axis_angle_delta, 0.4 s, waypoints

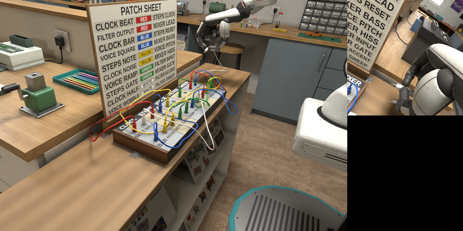R 605 -118 159, 18 11 -98, 98 3 18, 0, tips 25 53 155, 27 78 157, 9 64 90, -14 61 80, -31 59 73. Base. Camera 245 830 421, 40 -76 -51, -87 -50 6

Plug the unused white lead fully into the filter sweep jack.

position: -2.7 5.4 2.3; rotation: -0.87 -0.21 0.44 17.0; thumb: 0.1 0.9 -0.4; index: 0.1 -0.9 -0.5; middle: 0.0 0.0 0.0; ring: -0.1 0.0 -0.1; little: 0.1 0.0 -0.1
base: 0.0 0.0 0.0
